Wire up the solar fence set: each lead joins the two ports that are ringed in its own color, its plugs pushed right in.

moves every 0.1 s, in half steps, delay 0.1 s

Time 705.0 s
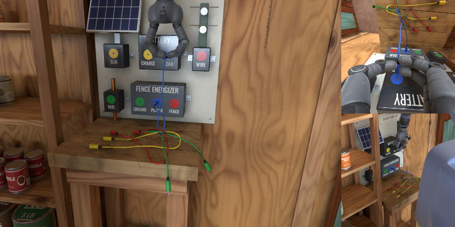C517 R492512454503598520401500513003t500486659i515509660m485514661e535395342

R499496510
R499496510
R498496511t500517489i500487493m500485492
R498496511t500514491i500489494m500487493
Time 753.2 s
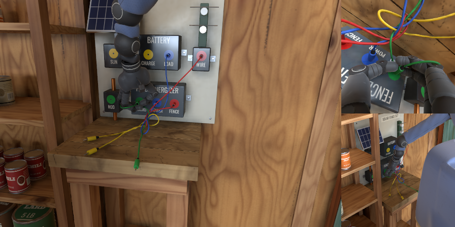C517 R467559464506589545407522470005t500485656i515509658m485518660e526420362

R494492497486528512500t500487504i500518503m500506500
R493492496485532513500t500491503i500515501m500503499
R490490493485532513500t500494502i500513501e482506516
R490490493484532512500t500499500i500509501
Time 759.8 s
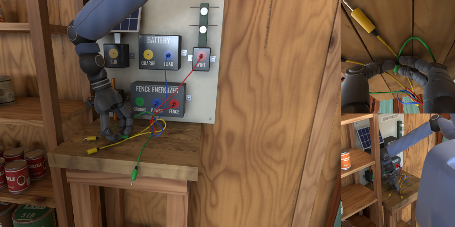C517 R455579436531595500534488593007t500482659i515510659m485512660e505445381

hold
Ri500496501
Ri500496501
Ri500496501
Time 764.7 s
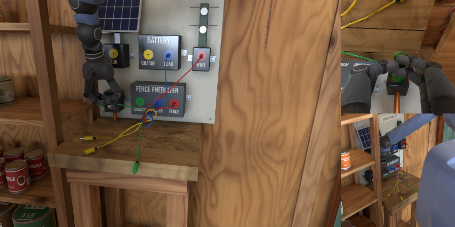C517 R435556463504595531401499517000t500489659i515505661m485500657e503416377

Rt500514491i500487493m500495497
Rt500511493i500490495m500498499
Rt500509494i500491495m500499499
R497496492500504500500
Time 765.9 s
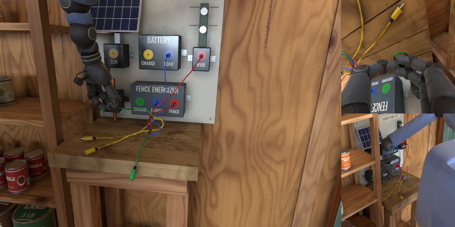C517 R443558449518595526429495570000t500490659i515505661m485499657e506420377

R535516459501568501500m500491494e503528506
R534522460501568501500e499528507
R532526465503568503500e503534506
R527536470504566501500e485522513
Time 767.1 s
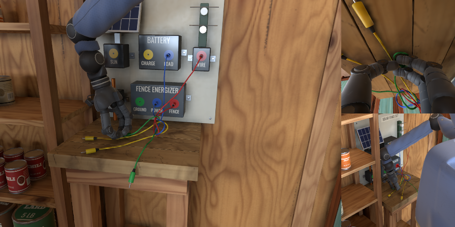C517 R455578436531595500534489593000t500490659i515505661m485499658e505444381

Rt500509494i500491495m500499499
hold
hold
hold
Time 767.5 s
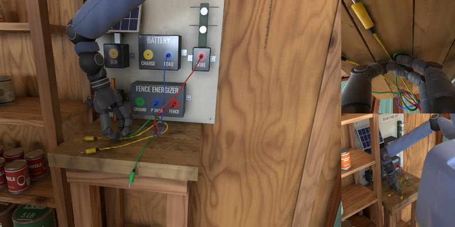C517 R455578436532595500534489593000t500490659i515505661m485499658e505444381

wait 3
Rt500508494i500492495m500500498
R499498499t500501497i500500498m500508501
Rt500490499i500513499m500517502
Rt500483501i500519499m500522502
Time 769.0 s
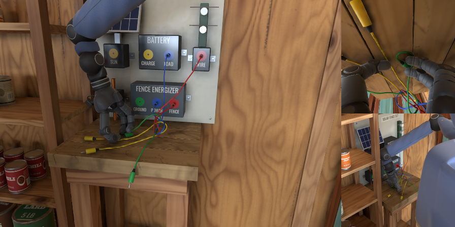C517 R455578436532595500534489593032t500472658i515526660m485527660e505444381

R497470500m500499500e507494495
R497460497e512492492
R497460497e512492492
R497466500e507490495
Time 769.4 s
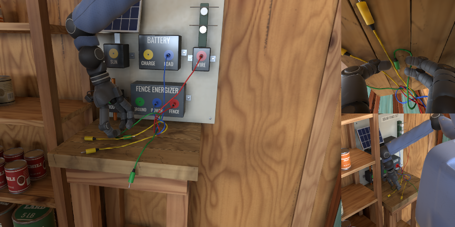C517 R455572436532595500534488593030t500473658i515525660m485526660e507441380

R497476500e501494499
R497486500
hold
hold
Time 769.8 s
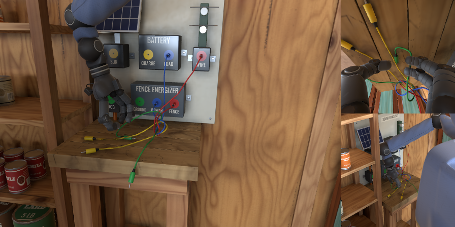C517 R455568436532595500534489593030t500473658i515525660m485526660e507440379

R490500496499498504500t500498500i500502500m500502500e500498500
R478502491496496510500e501492499
R467504486492490515500e503486497
R455508481490486520500e505478494
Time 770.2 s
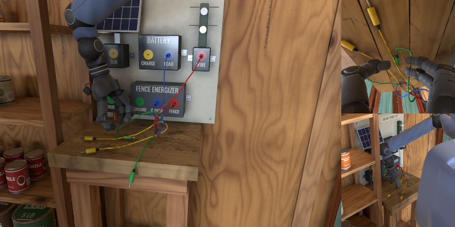C517 R452568435527596499532492594033t500472658i515527660m485527660e507437379

R451510480487486523500e504484496
R452514481486486525500e506504497
R460524485484486523500e511524497
R471534487487488520500
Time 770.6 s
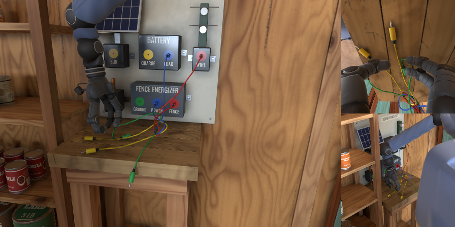C517 R442572430512599492522506597034t500471658i515527660m485528660e508436379

R484534494492494512500
R493528496497498506500
R492514488
R489502476
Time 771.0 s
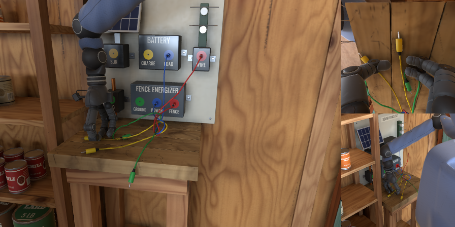C517 R439578429505599487517512598034t500471658i515527660m485528660e509442378

R481498461
R478498453e507502495
R481498458
R486496474
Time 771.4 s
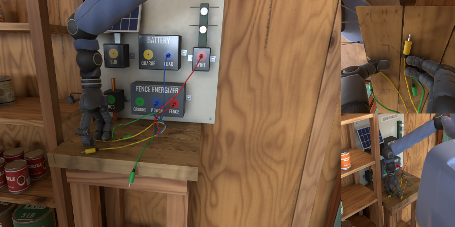C517 R436578421505599487517512598034t500471658i515527660m485528660e511442377

R492484490
R502470504500500497500
R521458522505502494500
R540456534511502488500
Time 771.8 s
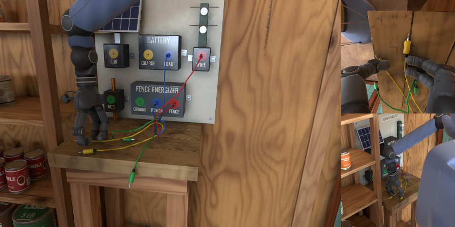C517 R436575420506599488517511598034t500471658i515527660m485528660e512439377

R558468540513502485500e504462493
R566484544513502485500e503470494
R567494542513502485500
R560496538512502487500
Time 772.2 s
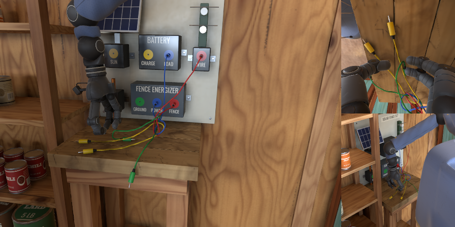C517 R449569429515599497519500598034t500471658i515527660m485528660e513432375

R545496528511500488500
R528496517507500493500
R510498507504500496500
hold
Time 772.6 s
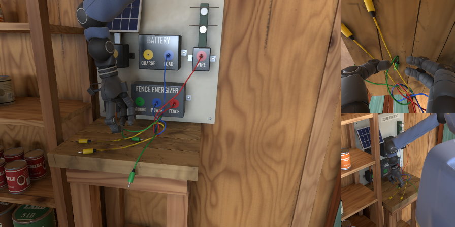C517 R458569434521598503520493598034t500471658i515527660m485528660e514431374

R496498499
hold
hold
R497484500499500504500t500503500i500497500m500497499
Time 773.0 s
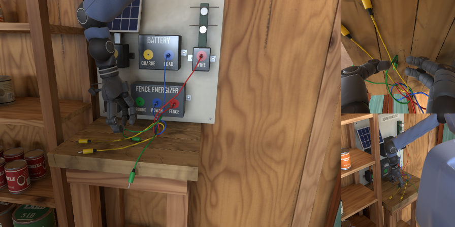C517 R458569435522597503519492598034t500471658i515527660m485528660e513431374

R500468497498502509500t500504499i500498499
R509454487498504511500t500502500i500498500m500497500e534478472
R519452476496506513500t500502499i500498499m500498499
R517462475495504512500t500500501i500499501m500499501
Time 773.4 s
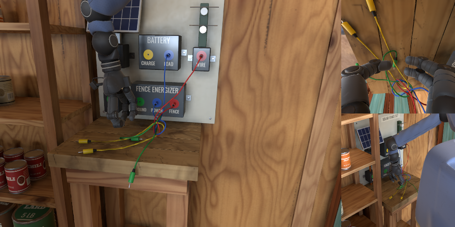C517 R460562433516599502522495597028t500474658i515525660m485525660e521426368

R513478480495502509500t500501499i500498499m500498499
R507492490t500499501i500500501m500500501
hold
hold
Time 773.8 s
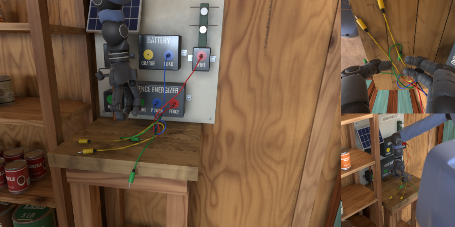C517 R462559429511599499523498597027t500474658i515524660m485524660e525426365

hold
R498506490500498500500t500501500i500499500m500499500
R499520480500496500500
R500540470500492500500
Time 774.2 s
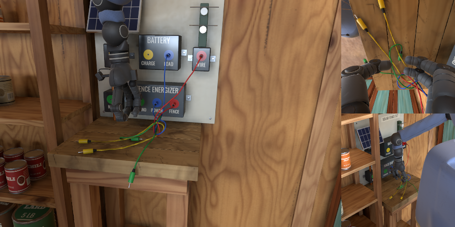C517 R462560428511599499522499597027t500474659i515524660m485524660e526427364

R500554467500488500500e511530497
R499554477500490500500
R498546487500494500500
R497532497
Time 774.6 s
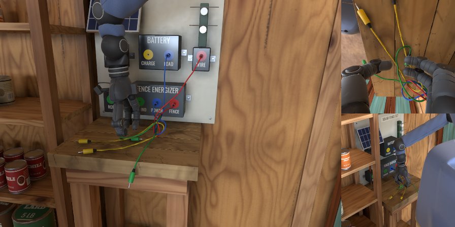C517 R463571423511599499516499599026t500475659i515524660m485523660e527433364

R497518500
R499506499
R499500499
hold
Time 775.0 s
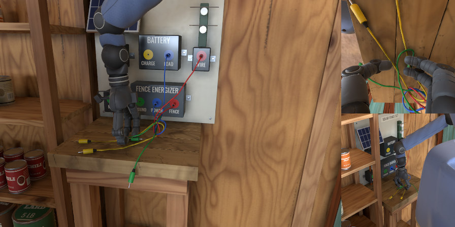C517 R463575423511599500515499599026t500475659i515524660m485523660e527435365

hold
R497498500t500505500i500495500m500495500
hold
R499498501i500495500m500494500
Rt500503500i500495500m500494500
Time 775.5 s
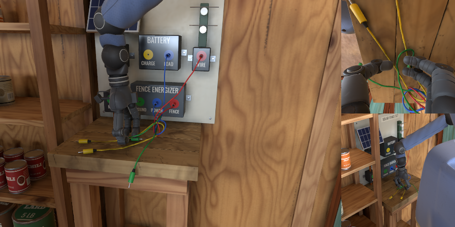C517 R463575423511599500515499599018t500479659i515520660m485519660e527436365

Rt500503500i500495500m500494500
Rt500503500i500495500m500494500
Rt500504500i500495500m500494500
Rt500504500i500495500m500494500
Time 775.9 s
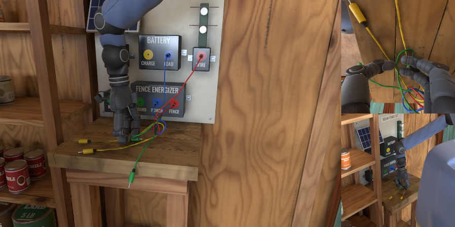C517 R463575423511599500515499599008t500482659i515514660m485512661e527436365

Rt500504500i500495500m500494500
Rt500505500i500495500m500494500
Rt500505499i500494499m500494499
R496496499t500506499i500494499
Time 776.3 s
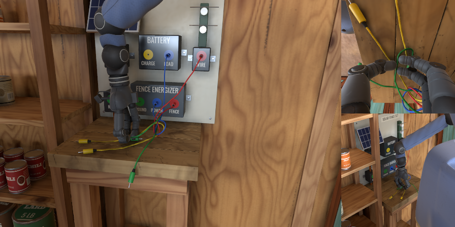C517 R463575423511599500515499599000t500486660i515509661m485507662e527436365

R490496499t500501499i500499499m500498498
R482494502t500508495i500494496m500492495
R469490510t500515490i500488493m500487492
R457486518t500519487i500485491m500483490e470496524
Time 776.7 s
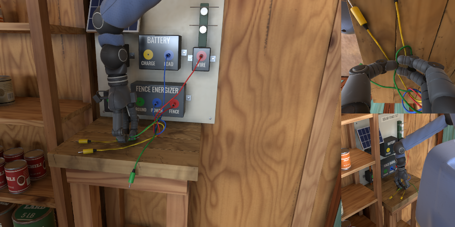C517 R461575423511599500515499599000t500488659i515506660m485505660e525436366

R450480525e463494529
R450476531e460492529
R458472535
R469464540
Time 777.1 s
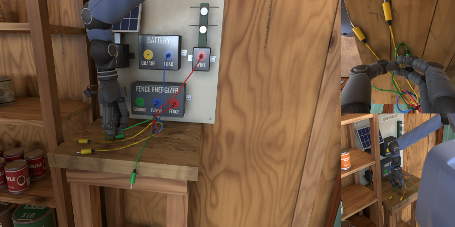C517 R451571429511599499515499599000t500490658i515506659m485501659e517433372

R479458543
R488454543
R492448533
R496446526e489466501
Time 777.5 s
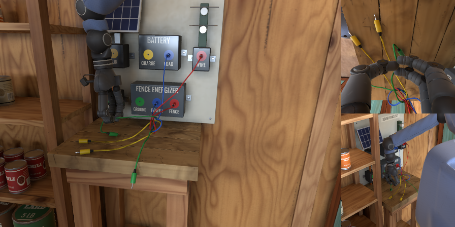C517 R448562438510599499515499599000t500490658i515506659m485500659e512428375

R499450516
R502458510501500499500
R502472504
R500482503
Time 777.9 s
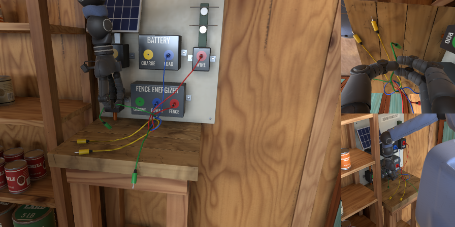C517 R448553442511599500515498599000t500490658i515506659m485500659e511423374

R499490501
hold
Ri500486492
hold
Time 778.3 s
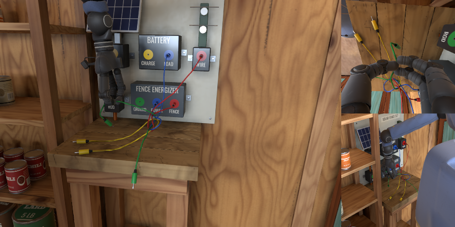C517 R448551442511599500515498599000t500490658i515506659m485500659e511422374

hold
hold
hold
hold
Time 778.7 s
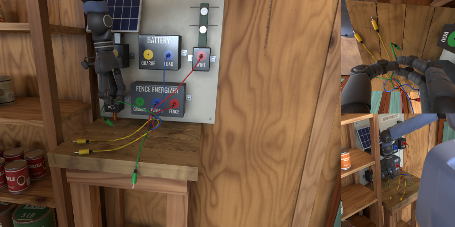C517 R448551442511599500515498599000t500490658i515506659m485500659e511422374

hold
hold
hold
hold
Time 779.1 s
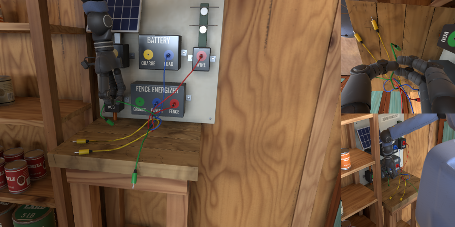C517 R448551442511599500515498599000t500490658i515506659m485500659e511422374

hold
hold
hold
hold
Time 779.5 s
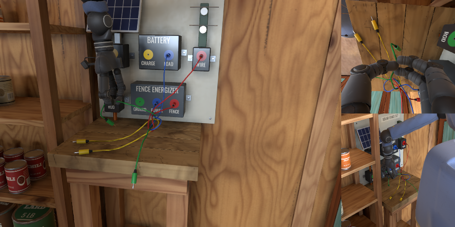C517 R448551442511599500515498599000t500490658i515506659m485500659e511422374

hold
hold
hold
R496508502
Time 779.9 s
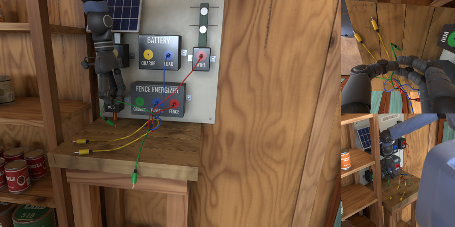C517 R448551442511599500515498599000t500490658i515506659m485500659e511422374

R494520503
R496538504
R500550503
R510556492e507540504
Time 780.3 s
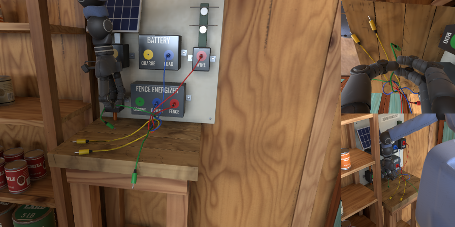C517 R448557443511599500515499599000t500490658i515506659m485500659e510428376

R518552484e514528497
R526546475e522528490
R530540473
R534534472
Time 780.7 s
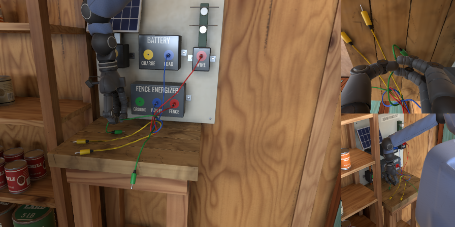C517 R453569439511599500515498599000t500490658i515506659m485500659e515433374

R531530472
R524522479
R513512485
R505502494
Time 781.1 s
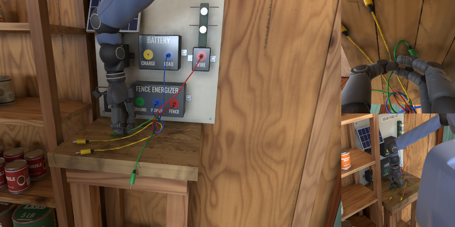C517 R459575434511599500515498599000t500490658i515506659m485500659e520437370

hold
hold
hold
hold
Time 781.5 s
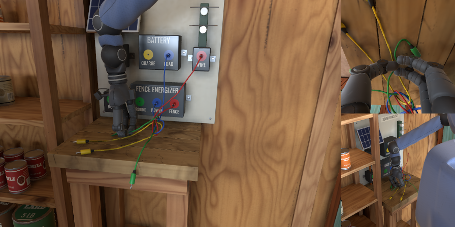C517 R459575434511599500515498599000t500490658i515506659m485500659e521437370

Rt500514490i500488494m500492494
Rt500504495i500499497m500503498
Rt500491499i500512500m500517501
Rt500486501i500516501m500519501
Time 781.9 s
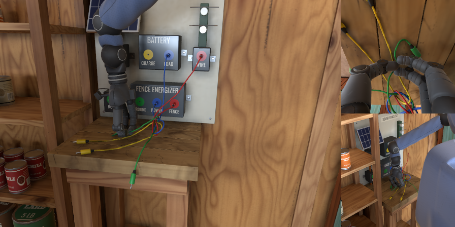C517 R460575434511599500515498599000t500490657i515507658m485501657e521437370

Rt500485503i500517503m500521503
Rt500492502i500508502m500512502
Rt500498500m500504501
hold
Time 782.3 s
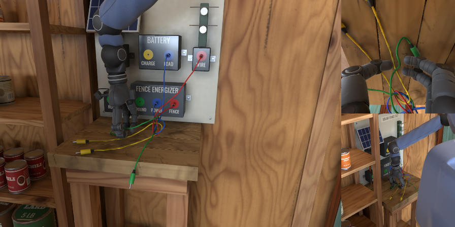C517 R459575434511599500515498599025t500475659i515523660m485523660e521437370

R499490499500498500500i500499500
R499478499500496500500
R496470502501490499500e494474500
R493470505501478496500
